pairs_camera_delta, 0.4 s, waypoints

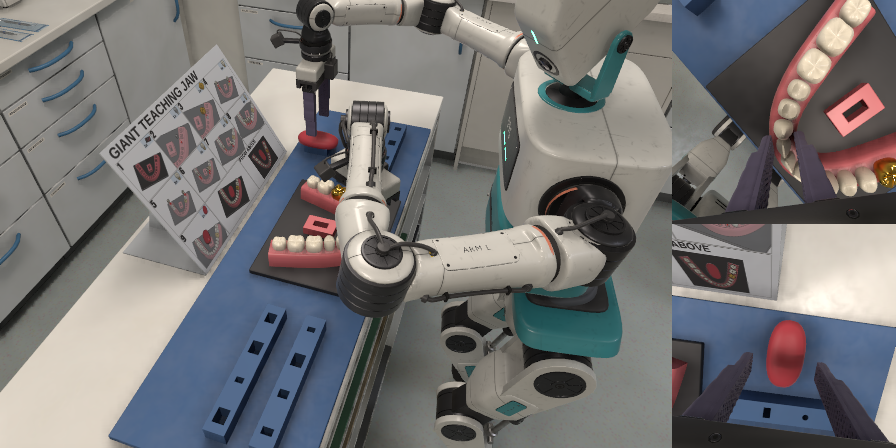R -43 -246 1241, 0 71 71, 32 -67 67, 76. L 49 19 1014, 0 71 70, -67 -52 52, 26. Base. Camera 799, 0 -71 -70

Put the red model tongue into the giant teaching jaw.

R: position x=+0 y=+35 z=+36 | L: position x=-1 y=-6 z=-6 grip=+1 | base forward=+0 left=+0 turn_left=+0.0
